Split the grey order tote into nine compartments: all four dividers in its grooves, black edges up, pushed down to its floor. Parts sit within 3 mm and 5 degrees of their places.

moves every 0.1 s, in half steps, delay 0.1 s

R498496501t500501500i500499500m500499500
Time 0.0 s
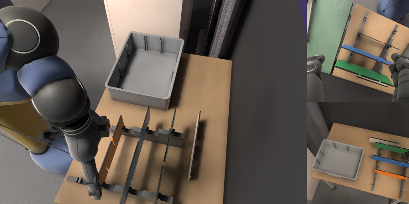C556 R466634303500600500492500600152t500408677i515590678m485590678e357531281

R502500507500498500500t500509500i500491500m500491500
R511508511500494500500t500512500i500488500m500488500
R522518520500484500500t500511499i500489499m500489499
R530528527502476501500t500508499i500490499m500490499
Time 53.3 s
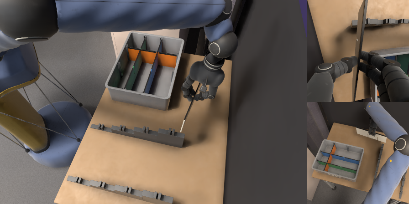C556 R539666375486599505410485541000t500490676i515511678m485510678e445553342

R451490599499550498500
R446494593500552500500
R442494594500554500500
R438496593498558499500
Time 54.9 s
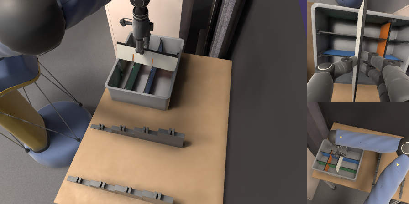C556 R487672441497600508520493598000t500490676i515511678m485510678e445558338

hold
hold
R486492505502500492500
R478486505504500485500
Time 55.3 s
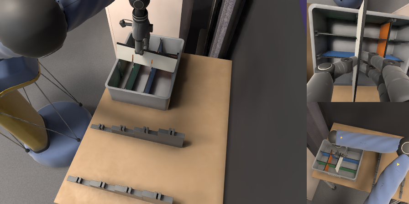C556 R487673441498600508521492597000t500490676i515511678m485510678e446559337

R481488503504500486500
R489492501
hold
Rt500520490i500482491
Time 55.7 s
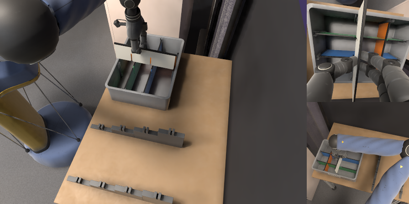C556 R484671442505599510521489597000t500490676i515511678m485510678e443559334

R498498501
hold
hold
R496498499
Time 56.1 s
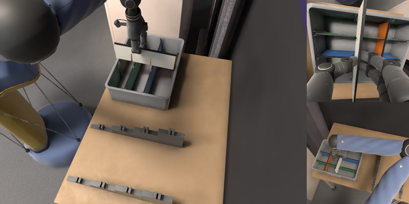C556 R485672442505599510521489597000t500490676i515510678m485510678e443559334

hold
hold
hold
R495502503
R495508503498502499500
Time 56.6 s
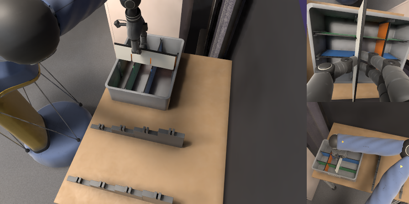C556 R484672442505599510521489597000t500490676i515510678m485510678e443559334

R498512501e511516499
R498512501e510518494
R498510501
R498508501501500498500
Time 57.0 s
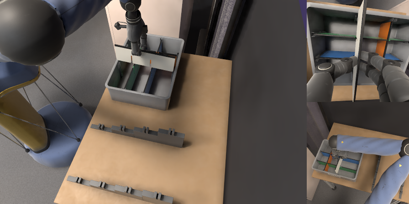C556 R484675442505599509521490597000t500490676i515510678m485510678e445561334

R498508501
R498508499
R502508499
R504508499m500480490
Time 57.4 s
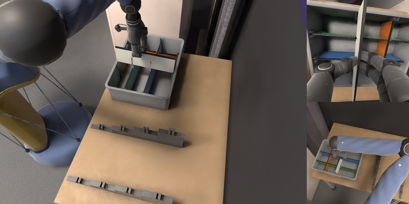C556 R485678442506599510521489597000t500490676i515510678m485510678e445562335

R500508500
R498508501
R496510501
R494512500501500498500
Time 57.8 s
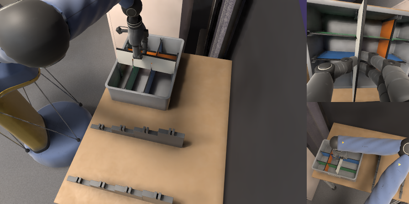C556 R485680442506599510521489597000t500490676i515510678m485510678e446563335

R493518502499500496500
R491522504499500496500
R491528504499500496500
R492532500499500496500
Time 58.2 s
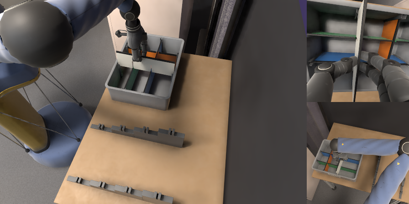C556 R484685442508599509521489597000t500490676i515510678m485510678e448564336

R494532500499500496500
R496532501
R498532501
R498532501e515528498
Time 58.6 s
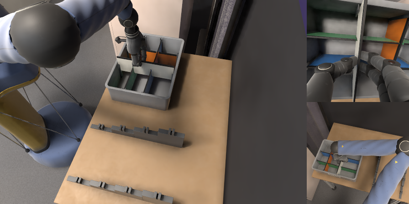C556 R484693442510599509521490597000t500490676i515510678m485510678e450566337

R498536501
R496538501
R496534501
R496530499
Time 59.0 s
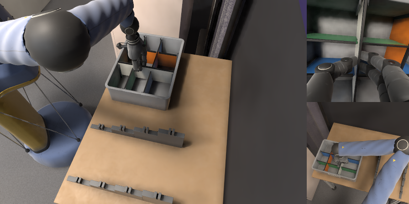C556 R484702442510599509521490597000t500490676i515510678m485510678e454570339

R498524499
R498516501
R498504501
hold
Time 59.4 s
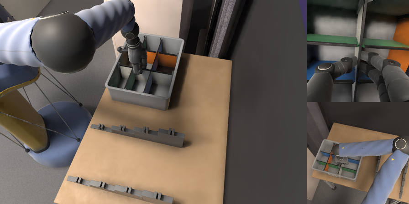C556 R484707442510599509521489597000t500490676i515510677m485509678e456573340

hold
Rt500515494i500486494m500485493
Rt500505498i500495498m500495498
R498498501t500499500i500501500m500501500
Rt500498500i500502500m500502500
R498498499t500497500i500503500m500503500
R496492499t500496500i500504500m500504500
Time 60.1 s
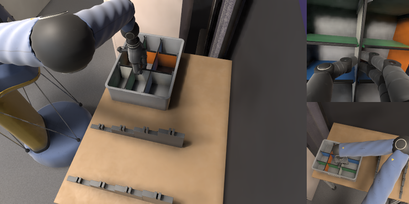C556 R484707442510599509521489597002t500488676i515512678m485512679e455573340

R496480501t500487500i500512500m500512500
R498466501t500484500i500514500m500515499
R498446501
R497430503t500498500i500502500m500503500e479480484
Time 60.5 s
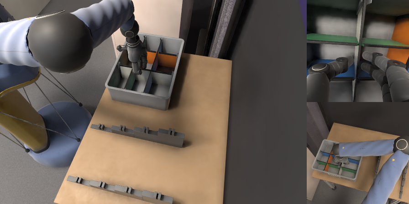C556 R484703442510599509521489597023t500476676i515522678m485522678e454571339

R493416502t500494500i500507500m500507500e474476481
R487408501t500495500i500505500m500505500e470470482
R479404501t500487500i500513500m500513500e465466483
R473412499t500497500i500504500m500504500e467468483
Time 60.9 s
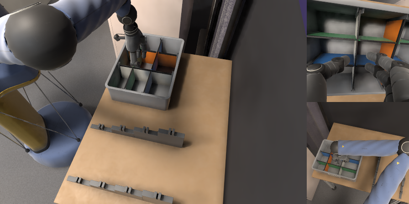C556 R483686442511599509521489597039t500468676i515530678m485530678e448565335

R473426499t500491500i500509500m500509500e473476485
R475442500t500486500i500515500m500515500
R481464501i500514500m500514500
R487480501
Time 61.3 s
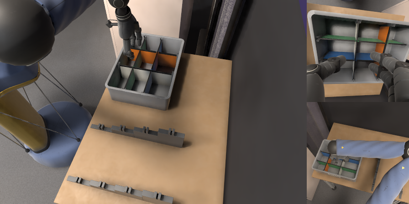C556 R477670441511599509521489597062t500457677i515541678m485541678e441558332

R493490502
R496494501
hold
hold
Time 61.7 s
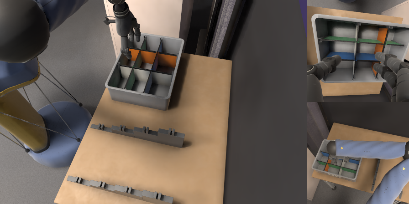C556 R476667441510599509521489597079t500449676i515550678m485550678e440557332

hold
hold
hold
hold
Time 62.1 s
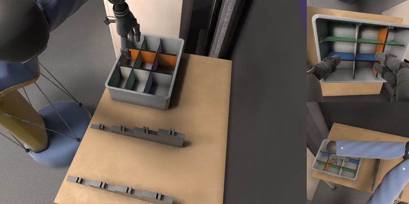C556 R476667441510599509521489597079t500449676i515550678m485550678e440557332

hold
hold
hold
hold
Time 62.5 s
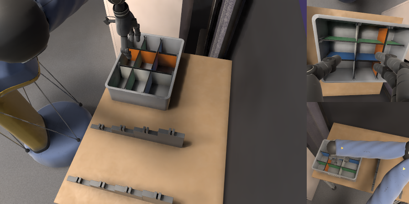C556 R476667441510599509521489597079t500449676i515550678m485550678e440557332

done
